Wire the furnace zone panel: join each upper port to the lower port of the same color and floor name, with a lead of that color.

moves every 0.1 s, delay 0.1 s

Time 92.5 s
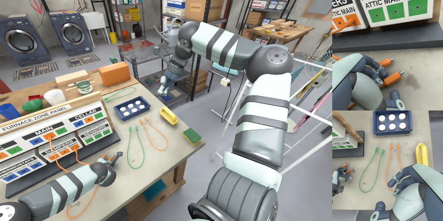C543 R489583361457558431487572568020t513517591i514562592m505537562r492534555e559536327 L426670336516584552596500471018t514482590i514440591m505463562r492466556e419586258 E457543

Lt500498500i500502500
L500500499t501495500i501505500
hold
Li500505500
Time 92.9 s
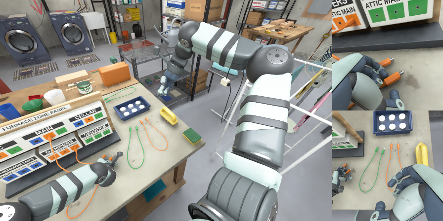C543 R489583361457558431487572568020t513517591i514562592m505537562r492534555e559536327 L426670336516584552596500471015t514480590i514442591m505463562r492466556e419586258 E457543

L500500498t500498500i500505500
Lt500498500
Lt500498500i501505500
Lt500497500i501505500
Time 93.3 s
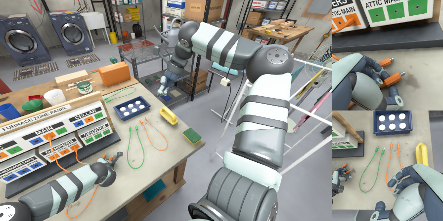C543 R489583361457558431487572568020t513517591i514562592m505537562r492534555e559536327 L426670336516584552596500471008t515476590i515447592m505463562r492466556e419586258 E457543

Lt500497500i501505500
L500499499t499496500i500505500
L500496499t500499499i500502499
L500491499t500495498i501506497m500500498r500500498
